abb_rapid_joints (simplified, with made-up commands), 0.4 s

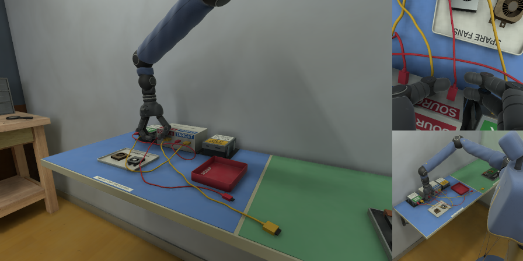R joints 95 35 -120 90 -70 3 71, 797 -301 48, -6 -11 -99, 28 95 -12, 23, tips 0 -24 159, 15 20 160, -15 21 160. Torso joints 823. Base. Camera -88 -477 332, 97 -2 -26, -1 -100 2
MoveAbsJ [95.1,35.3,-120.1,90.0,-70.0,2.8,70.9], v10, fine, tool0;
g_MoveTo 22.7;
Set_thumb [0.0,-24.3,158.5];
Set_index [15.2,20.5,159.8];
Set_middle [-15.2,21.3,159.6];
Set_torso [822.6];
Set_base [0.0,0.0,0.0];

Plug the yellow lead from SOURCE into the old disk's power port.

MoveAbsJ [95.1,35.3,-120.0,90.2,-70.1,2.9,71.0], v10, fine, tool0;
g_MoveTo 23.5;
Set_thumb [0.0,-23.4,158.5];
Set_index [15.2,22.3,159.9];
Set_middle [-15.2,22.4,159.6];
Set_base [-0.2,0.0,0.0];
